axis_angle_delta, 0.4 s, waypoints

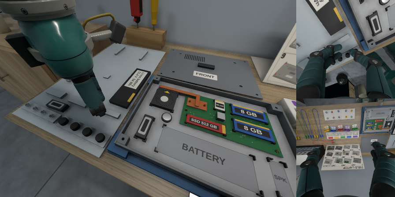R 398 -388 484, 0 0 -100, 0 100 0, 126, tips 0 -75 146, 12 74 147, -12 74 147. L 268 176 64, 0 0 -100, -57 -82 0, 18, tips 0 18 146, 12 -17 147, -12 -17 147. Base. Head 22 49. Camera 179 29 236, 61 24 -75, 37 -93 0

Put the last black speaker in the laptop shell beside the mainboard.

right position: 0.0 0.0 0.0; rotation: 0.70 -0.71 -0.08 0.2
left position: 0.0 4.0 0.2; rotation: 0.07 0.05 -1.00 14.3; gripper: 1.8; thumb: 0.0 0.0 0.0; index: 0.0 -0.1 0.0; middle: 0.0 -0.1 0.0
base: 0.0 0.0 0.0
